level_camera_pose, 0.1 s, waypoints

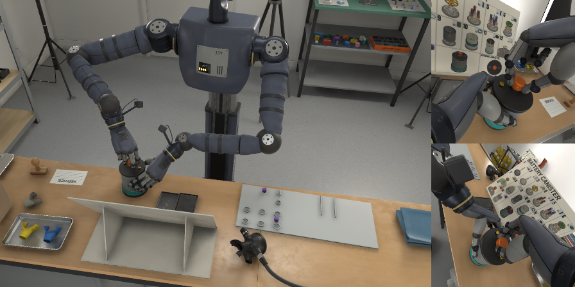R -273 971 997, 1 100 -1, 54 -1 -84, 17, tips 16 30 123, 23 60 125, 4 64 125, -10 42 56, -22 41 51. L -268 1037 993, -83 54 9, 10 -1 100, 87, tips 15 4 125, 21 -102 126, 5 -95 125, -12 -95 121, -28 -96 107. Base. Camera 1112, 2 66 75, 100 -3 0
R432743499501600499554499416017t500500500i500500500m500500500r500500500l500500500 L433759498417554509510499600087t500500500i500500500m500500500r500500500l500500500 B500500500

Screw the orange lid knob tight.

R431743499500600500527500404003t500531486i497483493m501482491 L433760499417555508510500600072t500461499i499518503m500510500
